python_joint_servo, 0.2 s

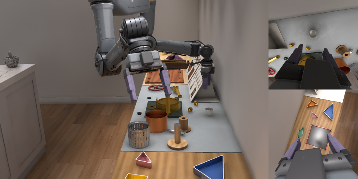R joints 4 7 39 116 14 -90 -9, 407 -597 476, 39 -38 -84, -70 -72 0, 94. L joints -10 -3 35 94 -31 -83 -1, 309 412 195, 0 0 -100, 4 -100 0, 72. Torso joints 729. Base. Camera 755 -1348 758, -45 84 -30, 89 46 -5
right.servo_j([0.070, 0.124, 0.684, 2.016, 0.250, -1.577, -0.157])
right.gripper.move(0.094)
left.servo_j([-0.179, -0.050, 0.602, 1.644, -0.538, -1.454, -0.026])
left.gripper.move(0.072)
torso.move(0.729)
base.move(0.000, 0.000, 0.000)

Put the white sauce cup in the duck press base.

left.servo_j([-0.164, 0.036, 0.510, 1.469, -0.462, -1.320, 0.007])
